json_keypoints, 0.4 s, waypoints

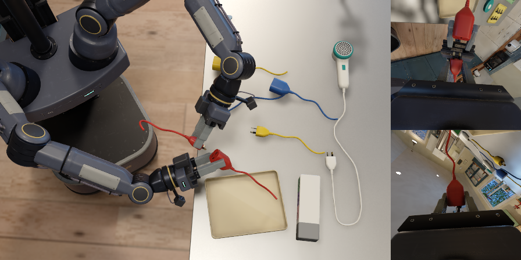R 644 282 149, 18 97 13, -71 22 -67, 39. L 585 252 202, 30 -71 -64, 77 -21 60, 29. Camera 997 73 1401, -34 15 -93, 49 87 -4
{"right": {"points": [621.7, 165.5, 133.8, 664.7, 275.9, 169.0, 622.4, 289.1, 129.4]}, "left": {"points": [548.2, 337.0, 278.5, 603.5, 247.0, 216.6, 565.8, 257.2, 187.4]}}

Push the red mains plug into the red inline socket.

{"right": {"points": [624.6, 165.4, 132.1, 663.8, 276.1, 166.8, 627.5, 287.8, 135.1]}, "left": {"points": [564.4, 341.3, 266.2, 610.1, 253.1, 198.1, 595.4, 257.6, 185.3]}}
